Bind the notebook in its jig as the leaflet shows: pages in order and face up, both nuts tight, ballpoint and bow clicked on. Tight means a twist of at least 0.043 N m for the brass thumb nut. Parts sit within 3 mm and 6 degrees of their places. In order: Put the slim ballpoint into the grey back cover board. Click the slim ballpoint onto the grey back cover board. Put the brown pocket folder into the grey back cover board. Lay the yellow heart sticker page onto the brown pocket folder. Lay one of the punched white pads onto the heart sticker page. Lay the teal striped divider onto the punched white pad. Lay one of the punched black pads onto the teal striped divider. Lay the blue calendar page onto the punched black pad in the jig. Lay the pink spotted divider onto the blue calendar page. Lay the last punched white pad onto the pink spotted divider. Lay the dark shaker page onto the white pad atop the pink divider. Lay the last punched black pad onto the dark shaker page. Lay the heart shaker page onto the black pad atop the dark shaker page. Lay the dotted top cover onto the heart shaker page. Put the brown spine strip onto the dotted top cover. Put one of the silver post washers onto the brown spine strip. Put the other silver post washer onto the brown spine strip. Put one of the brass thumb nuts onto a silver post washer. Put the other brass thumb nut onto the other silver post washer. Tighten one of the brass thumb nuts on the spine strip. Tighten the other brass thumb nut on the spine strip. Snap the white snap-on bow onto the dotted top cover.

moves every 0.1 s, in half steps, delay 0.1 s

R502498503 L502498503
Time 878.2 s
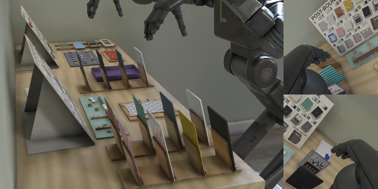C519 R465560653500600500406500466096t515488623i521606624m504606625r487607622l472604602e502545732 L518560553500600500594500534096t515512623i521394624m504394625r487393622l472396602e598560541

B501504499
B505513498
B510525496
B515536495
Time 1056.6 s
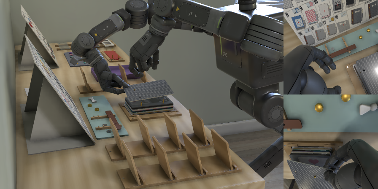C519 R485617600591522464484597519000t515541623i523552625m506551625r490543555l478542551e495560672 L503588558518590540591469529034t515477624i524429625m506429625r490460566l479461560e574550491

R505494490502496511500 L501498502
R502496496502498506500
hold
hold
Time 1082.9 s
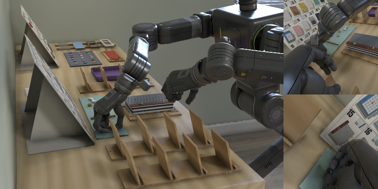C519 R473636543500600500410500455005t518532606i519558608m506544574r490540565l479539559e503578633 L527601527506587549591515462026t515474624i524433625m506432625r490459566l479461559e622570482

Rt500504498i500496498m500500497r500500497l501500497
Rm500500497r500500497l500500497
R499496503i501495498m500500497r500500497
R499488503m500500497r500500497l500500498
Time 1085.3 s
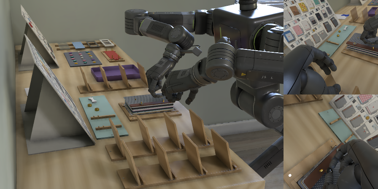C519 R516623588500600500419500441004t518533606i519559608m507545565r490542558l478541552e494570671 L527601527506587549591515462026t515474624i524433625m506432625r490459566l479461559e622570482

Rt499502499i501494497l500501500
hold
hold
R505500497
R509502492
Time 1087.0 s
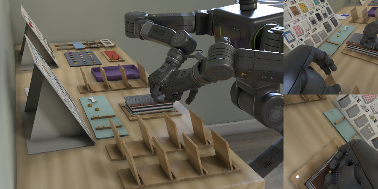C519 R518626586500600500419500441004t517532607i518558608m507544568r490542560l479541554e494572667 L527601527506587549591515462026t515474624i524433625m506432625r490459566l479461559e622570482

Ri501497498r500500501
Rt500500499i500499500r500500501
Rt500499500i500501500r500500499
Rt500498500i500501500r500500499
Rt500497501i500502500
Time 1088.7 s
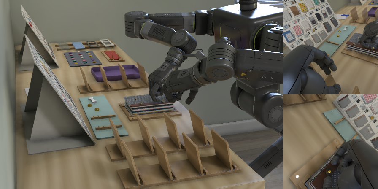C519 R518625586500600500419500441016t517525606i517568608m507544574r490541565l478540559e494571667 L527601527506587549591515462026t515474624i524433625m506432625r490459566l479461559e622570482

R464454511500520500500r500499501
R426462519500536500500l501500501
R393476526500546500500
R376486529500550500500
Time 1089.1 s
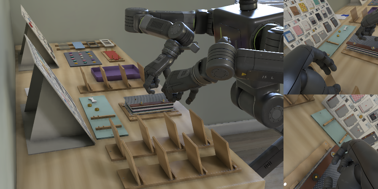C519 R508617588500600500411500455016t517525606i517568608m507544574r490540566l479539560e494566671 L528601527506587549591515462026t515474624i524433625m506432625r490459566l479461559e622570482

R367492530500550500500
R367494530498550501500
R370494531498550501500
R370494531499550503500
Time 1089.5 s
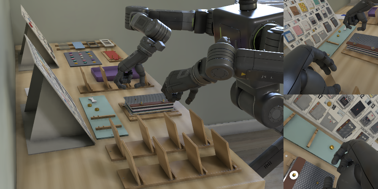C519 R483616593501600500401501487016t517525606i517568608m507544574r490540566l479539560e494566676 L527601527506587549591515462026t515474624i524433625m506432625r490459566l479461559e622570482

R370494531501550502500
R377502526501548502500
R401526523501540502500
R431552515499532503500
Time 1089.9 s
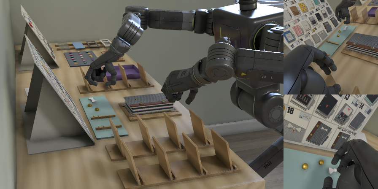C519 R458616598501600500402501520016t517525606i517568608m507544574r490540566l479539560e494567672 L527601527506587549591515462026t515474624i524433625m506432625r490459566l479461559e622570482

R466562510499520503500
R489554505499510503500
R501532502
hold
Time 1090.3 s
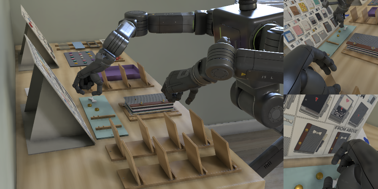C519 R451627600500600500405500532016t517525606i517568608m507544574r490540566l479539560e494572669 L527601527506587549591515462026t515474624i524433625m506432625r490459566l479461559e622570482

R503500501500500500500
hold
R501498502
R503508501t500505500i501495500
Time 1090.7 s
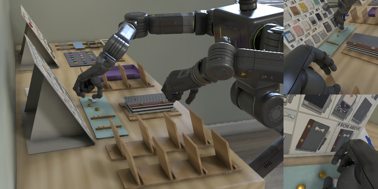C519 R451628600500600500405500532016t517525606i517568608m507544574r490540566l479539560e494572669 L527601527506587549591515462026t515474624i524433625m506432625r490459566l479461559e622570482

R506524498
R508536497i500495500
R504534500i500495500
R501524502t500501500i500495500
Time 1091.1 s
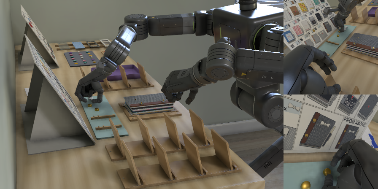C519 R452634599500600500405500532008t517530606i518562608m507544574r490540566l479539560e494575668 L527601527506587549591515462026t515474624i524433625m506432625r490459566l479461559e622570482

R501512502t500502500i501495500
R501504502t500503500i501495500
Rt500499500i500499500
R502500503t500502499i500498498m500500498r500501498l500500498
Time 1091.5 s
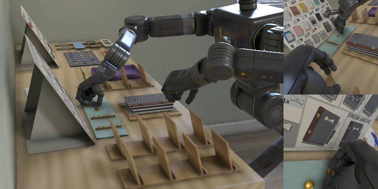C519 R452636599500600500405500532006t517531606i518559608m507544574r490540566l479539560e494576668 L528601527506587549591515462026t515474624i524433625m506432625r490459566l479461559e622570482

Rt501504498i501496497m500500497r500500497
Ri501497498m500500497r500500497l501500497
Ri501495498m500500497r500500497
R499496503m500500497r500500497l501500498
R499492503m500500497r500500497l500500498
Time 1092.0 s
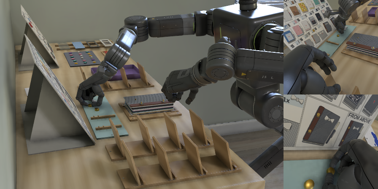C519 R452636599500600500405500532004t518533606i519559608m507544570r490540562l479540557e494576668 L528601527506587549591515462026t515474624i524433625m506432625r490459566l479461559e622570482

R499478503m500500497r500500497l500500498
R501454502498498501500t499501499i500496498m500500497l500500498
R507430500498492501500t499500500r500501499l500501499
R518412495500486500500m499500500r500502500
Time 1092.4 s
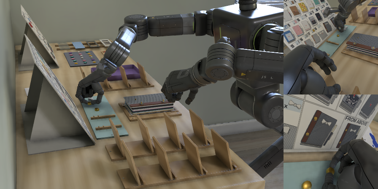C519 R452630599500600500405500531004t518533606i518559608m507544566r490540559l479540554e494573670 L527601527506587549591515462026t515474624i524433625m506432625r490459566l479461559e622570482

R544414486500472500500m500500501
R577436472500454500500
R604464462500440500500
R616482459500434500500
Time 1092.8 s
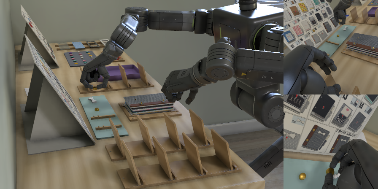C519 R463616595500600500400500508005t518532607i518559608m507544567r490542559l479541554e494566673 L527601527506587549591515462026t515474624i524433625m506432625r490459566l479461559e622570482

R620488457500432500500t500502498m500500501
R621492456501432497500t500503498m499500500
R612502460501436497500i501496498m500501499r499500499l500500499
R596516468499444498500t500503498i501495497m500501498r499501498
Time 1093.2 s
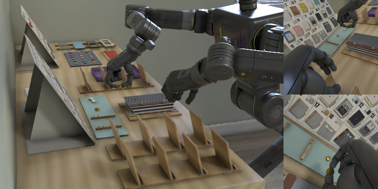C519 R485614586500600500407500464004t518533606i518559608m506544567r490542559l479541554e494565674 L527601527506587549591515462026t515474624i524433625m506432625r490459566l479461559e622570482

R566530477499458498500m500500497l500501498
R534540490499474498500i501495498m500500498r500501498
R511534498500488500500t499502499i501496498
R501522502t499500499m500500501r500500501l501500501
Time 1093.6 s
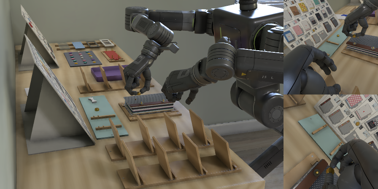C519 R496621582500600500419500442004t518533606i518559608m506544564r490543557l478542552e494569674 L527601527506587549591515462026t515474624i524433625m506432625r490459566l479461559e622570482

Rm500500502r500499502l501499502
R501500502m500500503r500499502
Ri500497499r500499502
hold
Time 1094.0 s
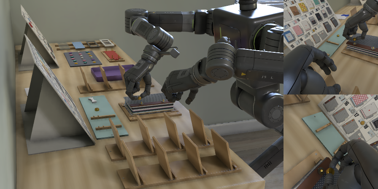C519 R496622582500600500419500441005t518532606i519559608m506544566r490542559l479541554e494569674 L527601527506587549591515462026t515474624i524433625m506432625r490459566l479461559e622570482

hold
R505500497
R509500492
R511502488
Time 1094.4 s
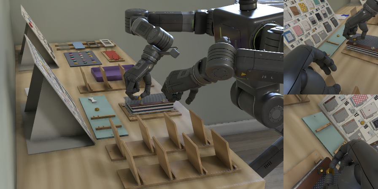C519 R497623582500600500419500441005t518532606i518559608m506544567r490541560l479541554e494570672 L527601527506587549591515462026t515474624i524433625m506432625r490459566l479461559e622570482

R511502491
R507506496
R504508500
R501506502
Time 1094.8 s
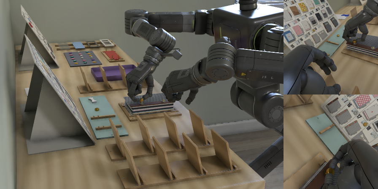C519 R498624580500600500419500441005t518532606i518559608m506544567r490541560l479541554e494570670 L527601527506587549591515462026t515474624i524433625m506432625r490459566l479461559e622570482

R501502502
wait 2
Rt500501500i500499499
R499496503t500500501i500499500
Rt500499500i500501500
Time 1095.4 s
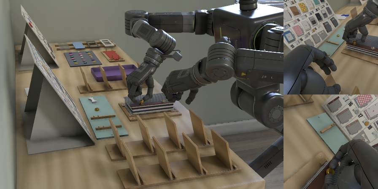C519 R498624580500600500419500441005t518532606i518559608m506544567r490541560l479541554e494571670 L527601527506587549591515462026t515474624i524433625m506432625r490459566l479461559e622570482

Rt500498500i500502500
R501496502t500497500i500503500
R501492502t500497500i500503500
R502474503t499495500i499508500m500499503r500500502l500500502
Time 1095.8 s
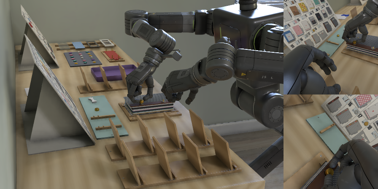C519 R498624580500600500419500441010t518529607i518562608m506544567r490541560l479541554e494570670 L527601527506587549591515462026t515474624i524433625m506432625r490459566l479461559e622570482

R496456505t499497500m500499505r500499503
R464452511m500499505r500498503
R425460520m500500504r500499503l500500502
R390474528
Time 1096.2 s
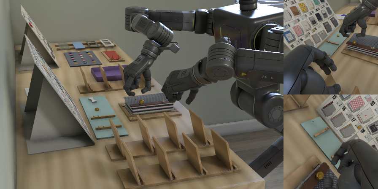C519 R492616581500600500419500441015t517526606i517568608m506543573r490540564l478540556e494566674 L528601527506587549591516462026t515474624i524433625m506432625r490459566l479461559e622570482

R373484531r500500502l500500502
R370492533r500500502
R378502533
R406528524l500499501
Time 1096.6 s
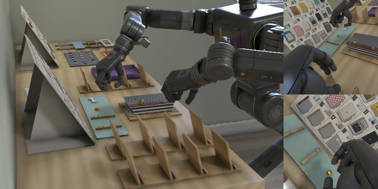C519 R467615587500600500419501441016t517526607i517569608m506543574r490540566l478540558e495567681 L527601527506587549591515462026t515474624i524433625m506432625r490459566l479461559e622570482

R438556518498500501500
R470568509
R492558505l501499501
R501534502
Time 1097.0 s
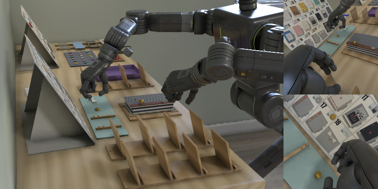C519 R458626589500600500419500441016t517526607i517569608m506543574r490540566l478539559e495573682 L527601527506587549591515462026t515474624i524433625m506432625r490459566l479461559e622570482

hold
hold
hold
R506518501t501505500i501494500
R509534499
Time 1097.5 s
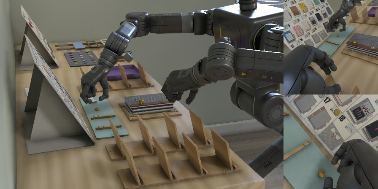C519 R458628589500600500419500441015t517526607i517568608m506543574r490540566l479539560e495574682 L528601527506587549591515462026t515474624i524433625m506432625r490459566l479461559e622570482

R509540499i500494500
R504528502i500494500
R502518503t500501500i501494500
R500510504t500502500i501494500
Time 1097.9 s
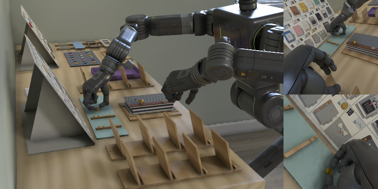C519 R459635589500600500419500441006t518531607i518560608m506543574r490540566l479539560e495578681 L527601527506587549591515462026t515474624i524433625m506432625r490459566l479461559e622570482

Rt500501500i500499499
Rt500501499i500498498r500501499l500500499
Rt500504497i500496497m500500497r500500497l500500497
R501500502t500503498l501500497
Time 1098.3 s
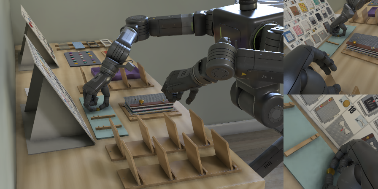C519 R459636589500600500419500441005t518532606i518558608m506544573r490540565l479539558e495578681 L528601527506587549591515462026t515474624i524433625m506432625r490459566l479461559e622570482

Rt500504498i501495498m500500497r500500497
Ri501494498m500500497r500500497l501501497
R501496502m500500497r500500497
R501488502
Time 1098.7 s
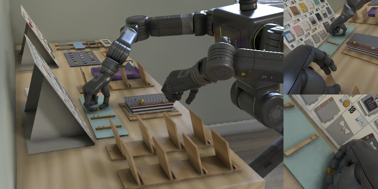C519 R459636589500600500419500441004t518533606i518559608m507544569r490540561l479540555e495578681 L527601527506587549591515462026t515474624i524433625m506432625r490459566l479461559e622570482

R501470502t500503498m500500497r500500497l500500498
R501448502
R507426503m500500497r500501497l500500498
R518414503
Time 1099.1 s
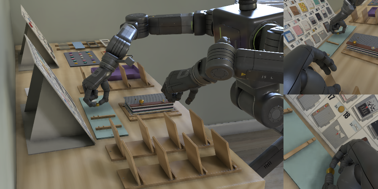C519 R460627589500600500419500441004t518533606i518559608m507544566r491540558l479540553e495574682 L527601527506587549591515462026t515474624i524433625m506432625r490459566l479461559e622570482

R552424500m500501498l500501499
R588444501m500501498r499501499
R616466500
R629482501
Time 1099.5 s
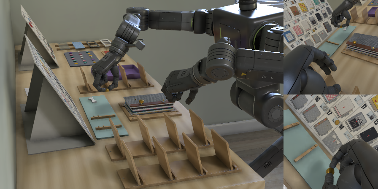C519 R474616588499600499419499441004t518533606i518558608m507545563r490541557l479541552e495567683 L527601527506587549591515462026t515474624i524433625m506432625r490459566l479461559e622570482

R636492501t500504498i501493497r500502499l500501499
R636494501
R633494500
R625498499
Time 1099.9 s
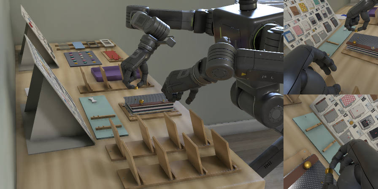C519 R500614588499600499419499441004t518533607i518558609m507545563r490543556l478542551e495566679 L527601527506587549591515462026t515474624i524433625m506432625r490459566l479461559e622570482

R603512498
R575528499
R542538502
R517536504t499503498i501495497l500500501
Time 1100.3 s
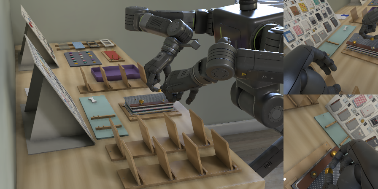C519 R515619588499600500419499441004t518533607i518558609m507545563r490543556l478542551e494568671 L528601527506587549591515462026t515474624i524433625m506432625r490459566l479461559e622570482

R504524502t499501499i501496498m500500502r500499502l501499502
R501512502m500500503r500499503l501499503
Rm500499504r500499503
Rt500502498
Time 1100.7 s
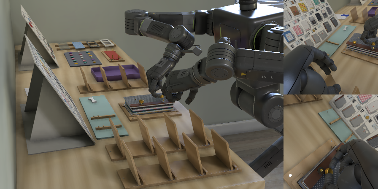C519 R516622588500600500419500441004t518532607i518558609m507544566r490542559l479541553e494570671 L527601527506587549591515462026t515474624i524433625m506432625r490459566l479461559e622570482

hold
hold
R503500498
R507500493
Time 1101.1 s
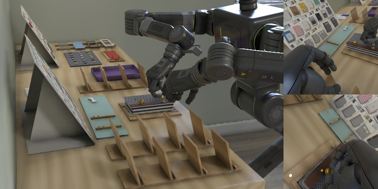C519 R516623588500600500419500441004t518533607i518558609m507544567r490542560l479541554e494570670 L527601527506587549591515462026t515474624i524433625m506432625r490459566l479461559e622570482

R508500490
R509500492
R507504496
R504508500
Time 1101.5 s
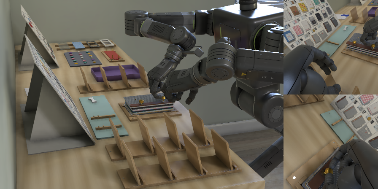C519 R517623586500600500419500441004t518533607i518558609m507544567r490542560l479541554e494570668 L527601527506587549591515462026t515474624i524433625m506432625r490459566l479461559e622570482

R501508502
hold
hold
Rt500502499i501495498
Rt500503499i501494498m500501499r500500499
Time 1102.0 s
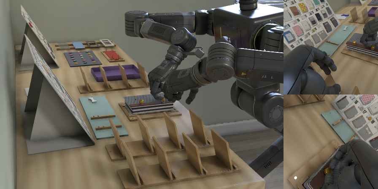C519 R517624586500600500419499441004t518533606i519558608m507544567r490542560l479541554e494571668 L528601527506587549591515462026t515474624i524433625m506432625r490459566l479461559e622570482

R501502502t500501499i500497499m500500499 L496498509499492498500t500497500i500501500
Rt500500499i499500500m500499500r500500501 L489498524495480496500t501491498i500504499m500503499r500500499l500500499
R501500502t500499500i500501500m500499501r500500501 L480500543490466492500t500497500i500502500m500501500r499500500l500501500
Rt500498500i500502500 L474500559485456491500t500502500i500500501r500500501
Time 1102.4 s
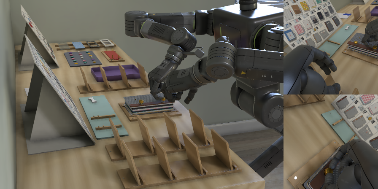C519 R517624586500600500419500441004t517532606i518558608m507543567r490541560l479541554e494571667 L526602529503588547594513469019t515469624i524435625m506434624r490459565l479461559e622569482

Rt500497501i500503500 L468500568482450487500i500499501m500500501l500500501
Rt500497500i500504500 L466498569482446487500i500499500
R500492504t500493501i499508500m500500503r500500502l500499502 L464500570482444487500
R498476508499498498500t500496500m500500505r500499504l500499504 L463500571484442489500e372460508
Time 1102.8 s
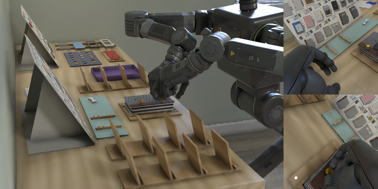C519 R517624586500600500419500441009t517529607i518562608m507543568r490542560l479541554e494571667 L520602541497593537600503501023t515472624i524434626m506434625r490459566l479461560e608567480

R494464520498494497500m500500505r500499505l500499504 L460500575482438487500
R482472554492482491500i500501499r500499503 L461498577481438489500
R471490592486470485500m500501502r500500502l500500502 L461500577481438489500
R462500619482462479500 L460500578480438487500
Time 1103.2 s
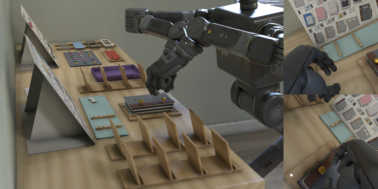C519 R515619592504600497424501435015t518525607i517568608m507543573r490540565l478539558e496569686 L512603555493597524592497540023t515472624i524434626m506434625r490459566l479461560e575557488

R459502626480458477500 L460502578480438487500e333446621
R460500620482460479500 L461506577480438484500e352450637
R463498606481464481500 L462514574481440486500e379446648
R472496582484472486500 L466534569484448486500e406450643
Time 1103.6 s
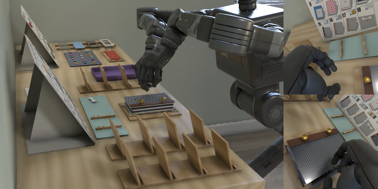C519 R508620615520597489444502417016t518525607i517568607m507544574r490541566l478539559e514573723 L504604569496600508567497574023t515472624i524434626m506434625r490459566l479461560e546547513

R481498555489480490500 L471552559487460491500e430478625
R493500526 L483558537492476495500
R499500506 L494552516
L499530503
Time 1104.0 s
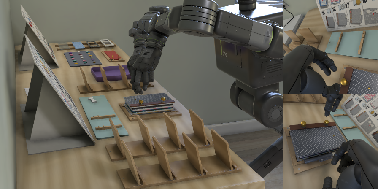C519 R505620625528595485454499411016t518525607i517568607m507544574r490541566l478539559e520573730 L499614580500600499548500588023t515472624i524434626m506434625r490459566l479461560e536546531

L503512501
R503498501500500500500
hold
hold
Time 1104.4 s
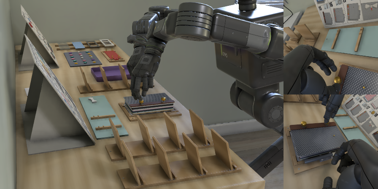C519 R505620625528595485454499411016t518525607i517568607m507544574r490541566l478539559e521573730 L499617580500600500548500588023t515472624i524434626m506434625r490459566l479461560e536547531

hold
hold
R502498496 L504498495
hold
R502500496 L502498496
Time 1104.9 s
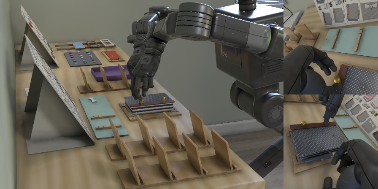C519 R505620624528595485454499411016t518525607i517568607m507544574r490541566l478539559e520573729 L499617580500600500548500588023t515472624i524434626m506434625r490459566l479461560e536547531

hold
hold
hold
Rt502502500i499503502m500500501
Rt521512503i499519508m499501515r500499504l501500501
